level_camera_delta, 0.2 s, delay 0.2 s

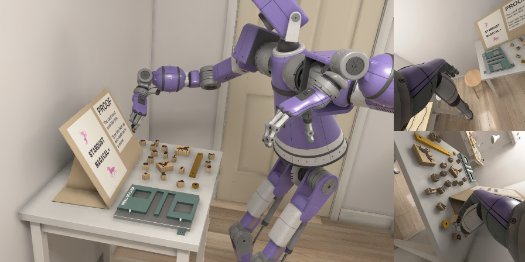R -220 673 1522, -37 92 -10, 28 1 -96, 9, tips 15 30 124, 15 64 125, 6 44 66, -10 41 57. L 258 384 864, 0 100 0, 98 0 20, 96, tips 15 12 123, 21 -106 124, 4 -106 125, -13 -107 122. Base. Camera 747, 3 40 91, 100 -8 0

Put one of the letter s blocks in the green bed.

R595493429500439499491t501510497i501490497m500500497r500500499 L500500500i500500500m500500500 B500500500
